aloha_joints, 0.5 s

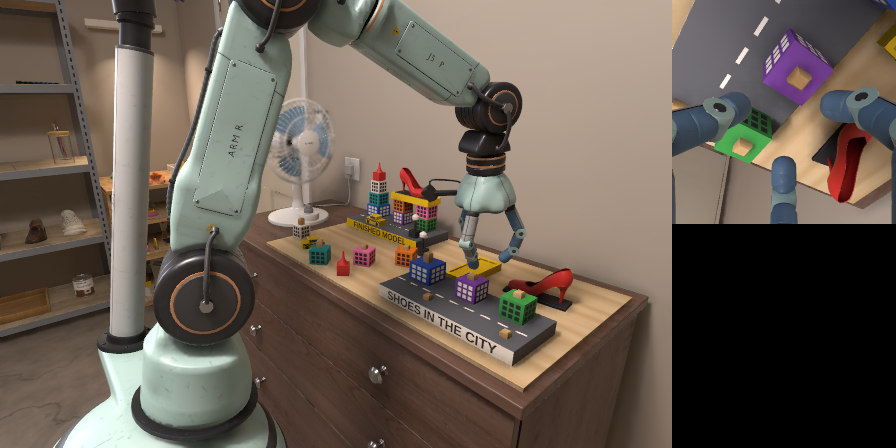R joints 19 3 107 6 54 -28, 408 -129 1012, 11 -1 -99, 99 11 11, 50, tips 0 -32 146, 29 17 146, -29 17 146. Torso joints 199. Base. Camera -187 -481 1275, 58 76 -30, 79 -61 -1
[0.332, 0.044, 1.875, 0.110, 0.943, -0.496, 0.35, 0.000, -0.032, 0.146, 0.029, 0.017, 0.146, -0.029, 0.017, 0.146, 0.199, 0.000, 0.000, 0.000]

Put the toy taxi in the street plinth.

[0.018, -0.002, 1.944, 0.002, 0.931, -0.256, 0.32, 0.000, -0.031, 0.147, 0.027, 0.016, 0.147, -0.027, 0.015, 0.147, 0.199, 0.000, 0.000, 0.000]
